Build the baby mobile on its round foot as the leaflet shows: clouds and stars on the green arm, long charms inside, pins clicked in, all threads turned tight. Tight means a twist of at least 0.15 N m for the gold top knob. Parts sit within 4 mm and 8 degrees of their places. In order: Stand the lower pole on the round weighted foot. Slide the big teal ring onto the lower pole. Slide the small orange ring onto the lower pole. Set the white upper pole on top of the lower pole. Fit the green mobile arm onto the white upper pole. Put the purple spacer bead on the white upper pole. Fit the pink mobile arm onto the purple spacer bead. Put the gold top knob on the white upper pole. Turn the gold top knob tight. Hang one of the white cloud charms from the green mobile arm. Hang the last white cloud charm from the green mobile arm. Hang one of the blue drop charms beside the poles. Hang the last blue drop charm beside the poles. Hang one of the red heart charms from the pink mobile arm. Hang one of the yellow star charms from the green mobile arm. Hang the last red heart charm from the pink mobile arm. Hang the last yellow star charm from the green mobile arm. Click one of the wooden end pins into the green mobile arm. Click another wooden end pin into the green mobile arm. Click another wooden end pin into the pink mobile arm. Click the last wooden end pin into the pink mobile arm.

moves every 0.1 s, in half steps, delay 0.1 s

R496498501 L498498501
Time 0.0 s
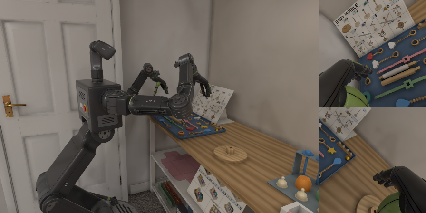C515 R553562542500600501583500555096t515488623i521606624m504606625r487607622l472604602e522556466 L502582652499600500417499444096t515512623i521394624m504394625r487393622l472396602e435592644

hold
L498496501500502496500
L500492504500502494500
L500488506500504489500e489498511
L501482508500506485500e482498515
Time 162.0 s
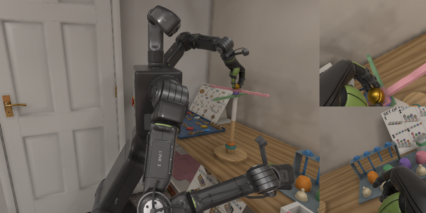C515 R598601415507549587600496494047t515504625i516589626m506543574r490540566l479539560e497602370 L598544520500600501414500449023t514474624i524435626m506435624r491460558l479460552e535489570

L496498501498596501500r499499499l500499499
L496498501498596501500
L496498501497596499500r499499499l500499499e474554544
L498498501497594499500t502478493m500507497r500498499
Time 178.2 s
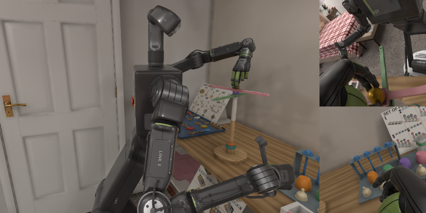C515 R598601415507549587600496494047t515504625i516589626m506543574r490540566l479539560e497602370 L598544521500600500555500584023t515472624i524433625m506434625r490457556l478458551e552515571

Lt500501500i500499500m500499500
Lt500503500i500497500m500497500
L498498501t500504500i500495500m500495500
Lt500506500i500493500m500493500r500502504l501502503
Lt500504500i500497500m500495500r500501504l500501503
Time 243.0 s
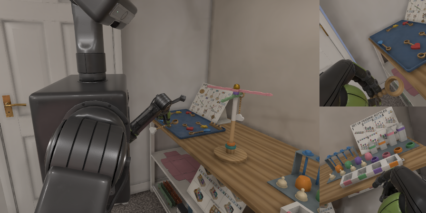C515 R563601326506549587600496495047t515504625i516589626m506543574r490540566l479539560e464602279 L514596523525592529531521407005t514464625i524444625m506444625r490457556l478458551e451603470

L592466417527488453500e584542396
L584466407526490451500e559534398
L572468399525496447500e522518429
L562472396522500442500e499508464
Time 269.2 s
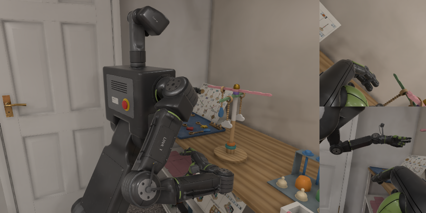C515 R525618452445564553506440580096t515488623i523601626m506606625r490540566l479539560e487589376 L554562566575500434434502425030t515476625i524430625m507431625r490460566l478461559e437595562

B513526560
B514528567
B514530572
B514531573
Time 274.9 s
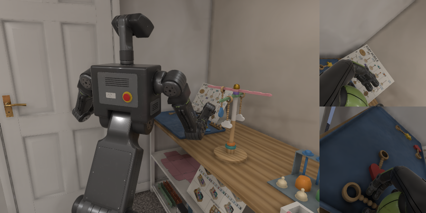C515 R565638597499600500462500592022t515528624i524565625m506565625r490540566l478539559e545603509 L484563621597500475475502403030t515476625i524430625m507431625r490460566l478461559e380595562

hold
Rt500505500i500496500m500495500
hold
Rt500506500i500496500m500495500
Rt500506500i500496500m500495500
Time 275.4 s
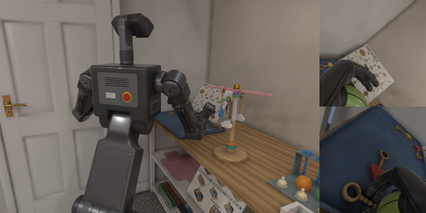C515 R565638597499600500462500592016t515531625i524562625m506561625r490540566l478539559e545603509 L484563621597500475475502403030t515476625i524430625m507431625r490460566l478461559e380595562

Rt500506499i500496500m500495500
Rt500507499i500496500m500495500
Rt500505499i500496500
Rt500501499i500496500m500500499
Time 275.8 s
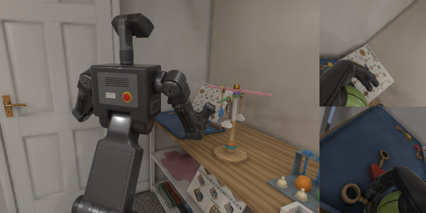C515 R565638597499600500462500592008t515534625i524557625m506557626r490540566l478539559e546603509 L484563621597500475475502403030t515476625i524430625m507431625r490460566l478461559e380595562

hold
Rt500507498i499499499m500496498
Rt501512497i499497498m500494498r500501498l501500498
Rt501515496i499496498m500493498r500500497
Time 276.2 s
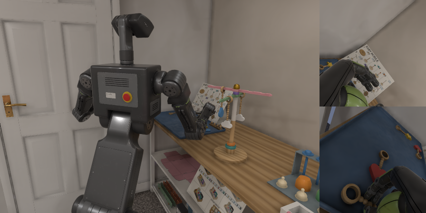C515 R565638597499600500462500592007t515534624i524556625m506556625r490540566l478539559e545603509 L484563621597500475475502403030t515476625i524430625m507431625r490460566l478461559e380595562

R499482498r500500497l501500497
R499452498t501513496i499495498r500500497
R488428485502500499500r500500497l500500498
R462420459504498500500r500500497l500500498e487514477
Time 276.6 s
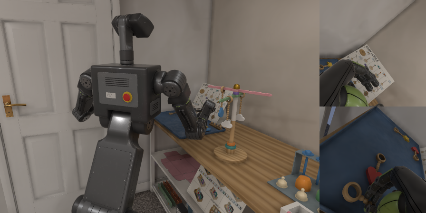C515 R565632597499600500462500592005t515536624i524556625m507556626r490540562l479539556e546602510 L484563621597500475475502403030t515476625i524430625m507431625r490460566l478461559e380595562

R440432429507496502500e472530451
R427450408511496500500t501512496m499493496r500501497l500501498e466538425
R426464394512498504500e481534396
R433470384513500510500l500501498e479526381
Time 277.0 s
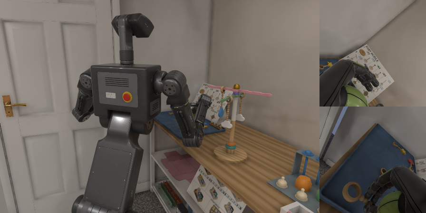C515 R551619581500600507460493591005t515536624i524556625m506556625r491541558l479540553e541608499 L484563621597500475475502403030t515476625i524430625m507431625r490460566l478461559e380595562

R449474376514500514500r499501498l500501498e462518375
R462480371515504518500e443510370
R475486366515506522500e432498364
R491492362517510526500r500502499e441474343
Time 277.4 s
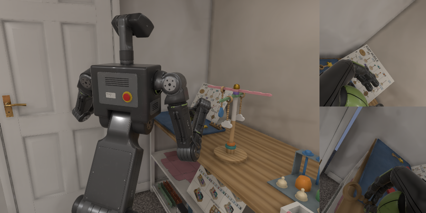C515 R541614555490598519463478590005t515536624i524556625m506556625r490541556l478541551e533612472 L484563621597500475475502403030t515476625i524430625m507431625r490460566l478461559e380595562

R504494363517512528500e443452338
R515494363516514530500e444430346
R528494364515516533500e446414362
R539496364516518535500e444422400
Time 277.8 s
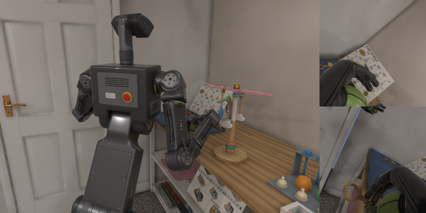C515 R541612526472590533478461589005t515536624i524556625m506556625r490543556l478541551e520603438 L484563620597500475475502403030t515476625i524430625m507431625r490460566l478461559e380595562

R550494369517522538500
R556488375516524541500
R567480379514524542500
R577474388513526544500e514486486
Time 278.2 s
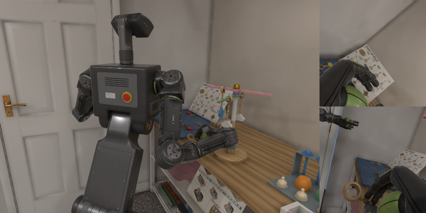C515 R551609499455575549506447585005t515536624i524556625m506555625r490543556l478541551e509590423 L484563620597500475475502403030t515476625i524430625m507431625r490460566l478461559e380595562

R587468397512526547500e532490489
R595460409511528549500
R602450426508528548500e560492494
R607444445508526548500e565498500
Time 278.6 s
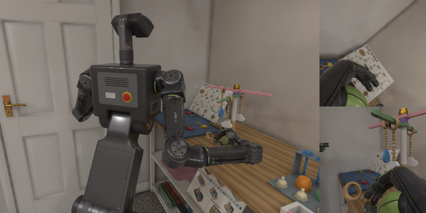C515 R570601478444552565541449576005t515536624i524556625m506555625r490543556l478541551e514586419 L484562620597500475475502403030t515476625i524430625m507431625r490460566l478461559e380595562

R612438463507526546500e572500508
R616434478507524545500e575494511
R615434492505522541500e579488510
R615434502503520540500e579486514
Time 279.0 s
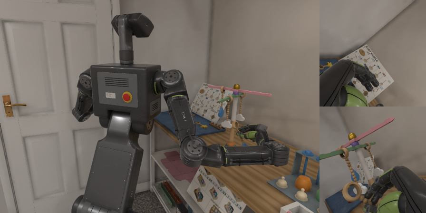C515 R594587471443529577568463564005t515536624i524556625m506555625r490543556l478541551e530586420 L484562620597500475475502403030t515476625i524430625m507431625r490460566l478461559e380594562

R614432511503520540500e579478514
R613430520504520537500e578466512 L498498501
R613432525504518537500e578458512
R612432527503518535500e581458520
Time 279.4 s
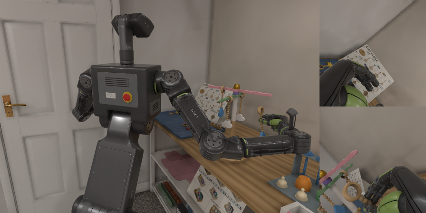C515 R618572474448511585583484553005t515536624i524556625m506555625r490543556l478541551e547580423 L484562620597500475475502403030t515476625i524430625m507431625r490460566l478461559e380595562

R590442531501516530500
R551456536502512521500
R520474529501508513500
R503486514502504506500
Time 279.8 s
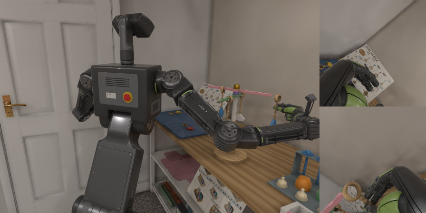C515 R634561481454501589589500546005t515536624i524556625m506555625r490543556l478541551e560573427 L484563620597500475475502403030t515476625i524430625m507431625r490460566l478461559e380595562

R499494503
R499498498500502500500t500511497m500493497
hold
hold
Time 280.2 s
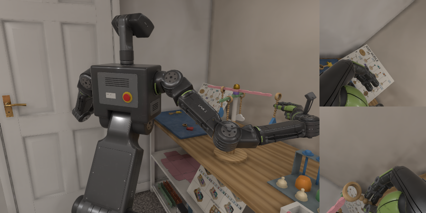C515 R635560482456500590590501544005t515536625i524556625m506555625r490543556l478541551e560573427 L484563620597500475475502403030t515476625i524430625m507431625r490460566l478461559e380595562

hold
hold
R497496503
hold
hold
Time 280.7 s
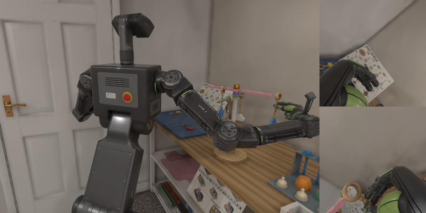C515 R635560482456500590590501544005t515536625i524556625m506555625r490543556l478541551e560573426 L484563620597500475475502403030t515476625i524430625m507431625r490460566l478461559e380595562

hold
R488496513502498495500
R475494525502496489500
R472496528
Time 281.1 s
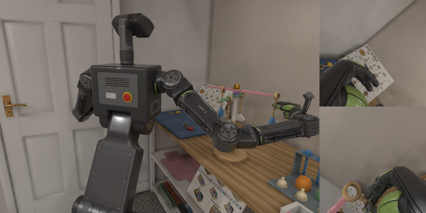C515 R633560484455500589589498545005t515536625i524556625m506555625r490543556l478541551e559574427 L484563620597500475475502403030t515476625i524430625m507431625r490460566l478461559e380595562

R470498529
R466498533
R459496538
R455496544e472512489
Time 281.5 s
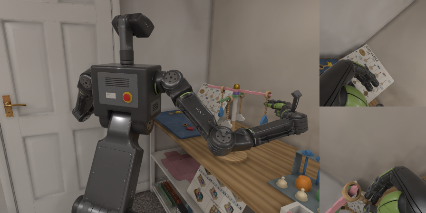C515 R627560491454501589589497546005t515535625i524556625m506555625r490543556l478541551e555578426 L484563620597500475475502403030t515476625i524430625m507431625r490460566l478461559e380595562

R453498544
R453498544
R457500543
R469504531t500512496i499496499m499492496
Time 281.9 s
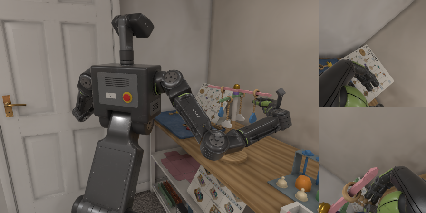C515 R617560501454501589589497546005t515535625i524556625m506555625r490543556l478541551e548581424 L484563620597500475475502403030t515476625i524430625m507431625r490460566l478461559e380595562

R481508518
R490506506
hold
hold
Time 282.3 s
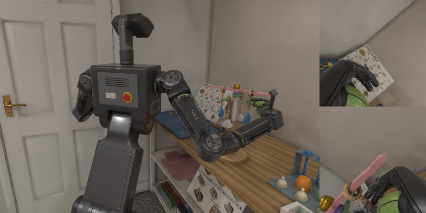C515 R614561504454501589589497546005t515536625i524557625m506555625r490543556l478541551e546583425 L484563620597500475475502403030t515476625i524430625m507431625r490460566l478461559e380595562

hold
Rt500510497m500494497
Rt500504499i500498500m500497499
Rt500499500i500501500m500501500
Rt500497500i500503500m500503500
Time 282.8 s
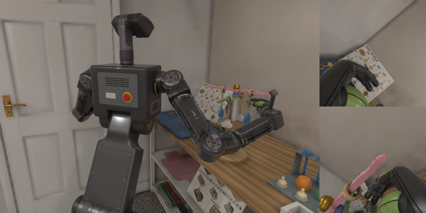C515 R614561504454501589589497546006t516535625i524557626m506556625r490543556l478541551e546583425 L484563620597500475475502403030t515476625i524430625m507431625r490460566l478461559e380595562

R498498501t500496500i500505500m500505500
Rt500488500i500512500m500513500r500498504l500500502
Rt500491500i500510500m500511500l500499503
Rr500498507l501498506
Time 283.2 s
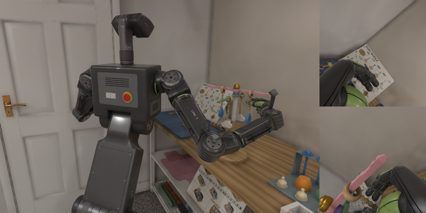C515 R614562504454501589589497546024t515527625i524566626m506565625r490542558l478541552e546583425 L484563620597500475475502403030t515476625i524430625m507431625r490460566l478461559e380595562

hold
Rr500500504l500500503
Rr500500502l500500502
Rr500500502
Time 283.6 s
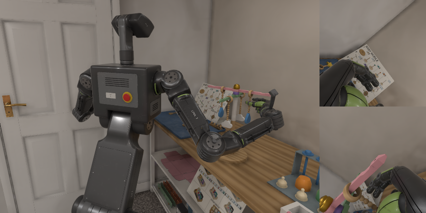C515 R614562504454501589589497546031t515524625i524570626m506569625r490541564l478540558e546583425 L484563620597500475475502403030t515476625i524430625m507431625r490460566l478461559e380595562

Rt500501500
Rr500500501l500500501
hold
R499498498t500504500i500496500m500496500
R510498481t500509498i500496499m500496499
R524496458t500503500i500497500m500498500
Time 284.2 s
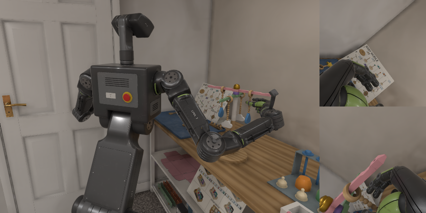C515 R614562504454501589589497546026t515527625i524567626m506567625r490540566l478539559e546583425 L484563620597500475475502403030t515476625i524430625m507431625r490460566l478461559e380595562

R549498438t500510498i499495499m500495499r500500499l501500499e530480501
R570498427t500498500i500499500m500499500r500500501l501500500e550470506
R580502424500498500500r500500501e564462516
R576508425501496504500
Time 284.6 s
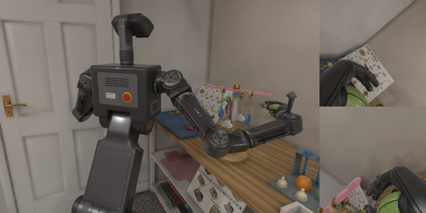C515 R626562490454501589589497546017t515532624i523564625m506564625r490540566l479539559e552579425 L484563620597500475475502403030t515476625i524430625m507431625r490460566l478461559e380595562

R516530448503488512500t500498501
R440552483504478522500
R396560502506474526500
R383554509505476524500
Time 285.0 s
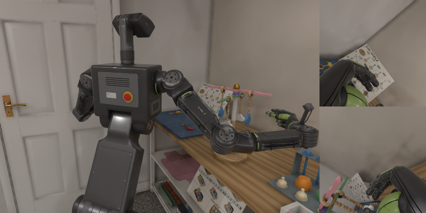C515 R625570481445493583583505556021t515528625i524565625m506565625r490540566l479539559e557577427 L485563620597500475475502403030t515476625i524430625m507431625r490460566l478461559e380594562

R381552514504476522500e423552496
R381548519504476520500
R383540524503476518500
R380532528500476515500
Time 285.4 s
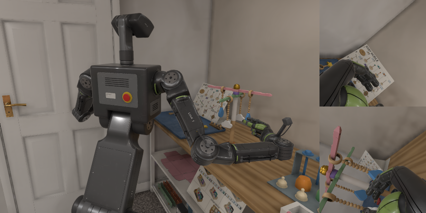C515 R599580484433481572570515570021t515528625i524565625m506565625r490540566l479539559e541587426 L484563620597500475475502403030t515476625i524430625m507431625r490460566l478461559e380595562

R378526533500478511500
R377522537499478509500e424510493
R377518542498476507500e431504493
R379514547498476505500e436500495
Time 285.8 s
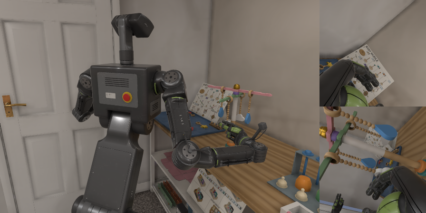C515 R572586490424474560556521580021t515528625i524565625m506565625r490540566l479539559e524591424 L484562620597500475475502403030t515476625i524430625m507431625r490460566l478461559e380595562

R384512554497476503500e448494493
R385512558496476500500e457494493
R390512565494478496500e465500503
R394512574493478494500
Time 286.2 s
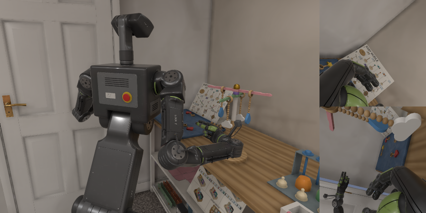C515 R547589501415474546540524588021t515529625i524565625m506565625r490540566l479539559e512591423 L484563620597500475475502403030t515476625i524430625m507431625r490460566l478461559e380595562

R401514582490476491500e505502502
R408516588489476487500e544496491
R418518597486478482500e562508506
R429522603482482477500e567530534
